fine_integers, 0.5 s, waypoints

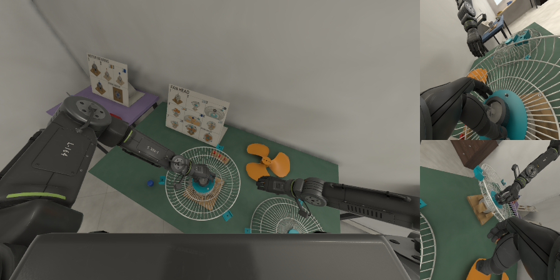R 313 -252 152, 26 -4 -97, 25 97 3, 46, tips 13 10 105, 17 69 105, 4 69 105, -11 69 102, -23 71 92. L 358 27 135, -2 -7 -100, -8 99 -7, 63, tips 12 -1 105, 20 -77 106, 5 -77 106, -9 -34 55, -18 -32 50. Base. Head 0 54. Camera 126 -2 789, 58 0 -81, 0 -100 0
31299,-25230,15219,3712,28527,-93,4588,1251,1033,10475,1737,6881,10538,353,6881,10527,-1072,6863,10194,-2302,7078,9206,35757,2669,13472,1175,-31172,1096,6326,1226,-90,10451,2028,-7667,10582,491,-7685,10562,-865,-3416,5544,-1827,-3232,5007,0,0,0,13,9486

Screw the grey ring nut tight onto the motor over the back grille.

31254,-25186,15251,3713,28521,-112,4618,1260,1034,10482,1734,6896,10538,305,6880,10529,-1068,6816,10176,-2307,7042,9209,35900,3226,13322,14203,-27990,-53,6167,1291,-315,10440,2027,-7683,10580,489,-7701,10563,-867,-3414,5549,-1805,-3235,5018,-7,-12,0,42,9501
